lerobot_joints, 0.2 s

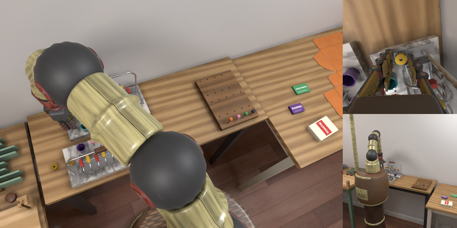R joints -30 43 34 71 -5 29 -50, 602 315 30, 6 -2 -100, 99 -11 6, 31. Torso joints 412. Base. Camera 85 142 1005, 40 -22 -89, -30 -95 10
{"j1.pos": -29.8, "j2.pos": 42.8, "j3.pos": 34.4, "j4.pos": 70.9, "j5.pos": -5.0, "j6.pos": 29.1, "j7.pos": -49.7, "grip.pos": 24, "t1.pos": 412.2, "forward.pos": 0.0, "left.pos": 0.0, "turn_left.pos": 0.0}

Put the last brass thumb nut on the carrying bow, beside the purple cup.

{"j1.pos": -29.9, "j2.pos": 41.2, "j3.pos": 34.3, "j4.pos": 71.9, "j5.pos": -4.9, "j6.pos": 29.8, "j7.pos": -49.7, "grip.pos": 24, "t1.pos": 412.2, "forward.pos": 0.2, "left.pos": 0.0, "turn_left.pos": 0.0}
